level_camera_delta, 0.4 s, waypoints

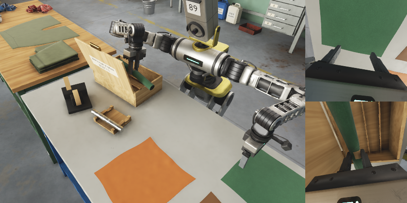R -100 627 961, -13 98 -14, 67 20 71, 28. L 369 716 500, 0 100 0, -75 0 -66, 90. Base. Camera 780, 0 66 76, 100 0 0

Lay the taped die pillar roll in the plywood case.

R437513570501497500490 L500500500 B500500500
